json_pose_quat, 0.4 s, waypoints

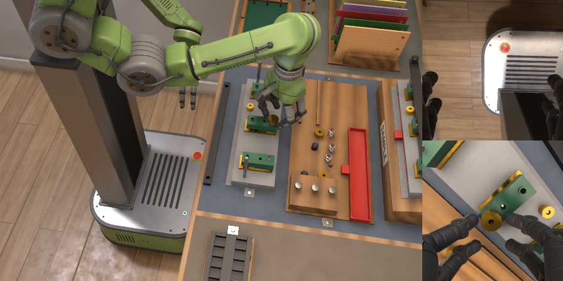R 410 -115 893, 0 0 -100, -75 66 0, 31, tips 18 -24 147, 18 24 147, -18 24 147, -18 -23 147. L 126 179 602, 0 0 -100, 0 -100 0, 126, tips 18 74 147, 18 -74 147, -18 -74 147, -18 74 147. Base. Camera 357 -750 1692, -10 55 -83, 99 17 -1
{"right": {"position": [0.410, -0.115, 0.893], "rotation": [0.001, 0.411, -0.912, -0.001], "gripper": 0.031, "thumb": [0.018, -0.024, 0.147], "index": [0.018, 0.024, 0.147], "middle": [-0.018, 0.024, 0.147], "ring": [-0.018, -0.023, 0.147]}, "left": {"position": [0.126, 0.179, 0.602], "rotation": [0.000, 1.000, 0.000, -0.001], "gripper": 0.126, "thumb": [0.018, 0.074, 0.147], "index": [0.018, -0.074, 0.147], "middle": [-0.018, -0.074, 0.147], "ring": [-0.018, 0.074, 0.147]}, "base": [0.000, 0.000, 0.000]}

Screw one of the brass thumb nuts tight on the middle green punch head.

{"right": {"position": [0.396, -0.111, 0.893], "rotation": [0.002, 0.762, -0.648, -0.003], "gripper": 0.027, "thumb": [0.018, -0.019, 0.147], "index": [0.018, 0.020, 0.147], "middle": [-0.018, 0.020, 0.147], "ring": [-0.018, -0.018, 0.147]}}
